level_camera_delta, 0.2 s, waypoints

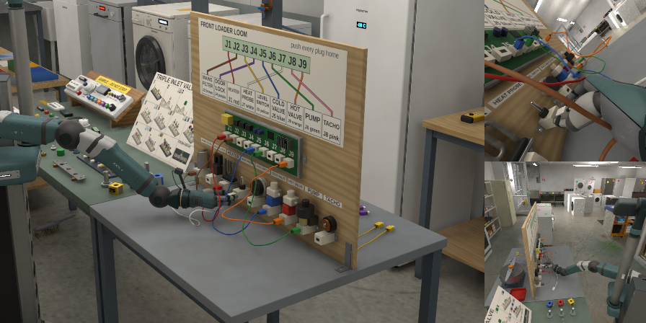R -43 917 2283, 86 5 51, 51 2 -86, 12, tips 15 28 124, 16 66 126, 6 43 75. Base. Camera 995, 0 33 94, 100 1 0

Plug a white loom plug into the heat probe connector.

R494500497500501500501t500499500i500500500m500501501 B500500500
